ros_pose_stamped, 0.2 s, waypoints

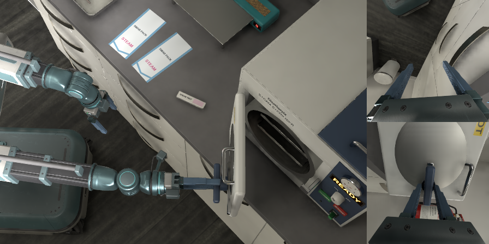R 865 -234 1079, 100 1 0, 0 0 100, 34. L 505 41 847, 20 -5 -98, 28 96 0, 80. Camera 830 -582 2426, -4 36 -93, 100 4 -3
right_pose: {position: {x: 0.8652, y: -0.2345, z: 1.0787}, orientation: {x: 0.497, y: 0.505, z: 0.502, w: 0.496}}
right_gripper: {position: 0.0337}
left_pose: {position: {x: 0.5046, y: 0.0405, z: 0.8474}, orientation: {x: 0.138, y: 0.985, z: -0.013, w: 0.106}}
left_gripper: {position: 0.0800}

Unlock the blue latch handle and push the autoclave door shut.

right_pose: {position: {x: 0.8654, y: -0.2347, z: 1.0791}, orientation: {x: 0.497, y: 0.504, z: 0.503, w: 0.496}}
right_gripper: {position: 0.0000}
left_pose: {position: {x: 0.5045, y: 0.0405, z: 0.8475}, orientation: {x: 0.138, y: 0.985, z: -0.013, w: 0.106}}
